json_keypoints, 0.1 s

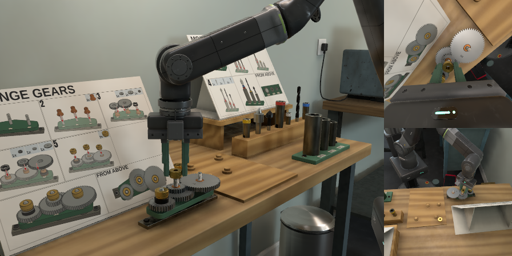R 615 158 82, 0 0 -100, -95 -31 0, 27. Camera 374 917 365, 25 -94 -23, -97 -26 0
{"arm": {"points": [615.3, 157.9, 202.4, 637.4, 165.0, 82.3, 592.9, 150.4, 82.4]}}

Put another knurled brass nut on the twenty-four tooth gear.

{"arm": {"points": [614.3, 157.1, 202.6, 626.9, 169.2, 82.7, 603.0, 145.3, 82.5]}}
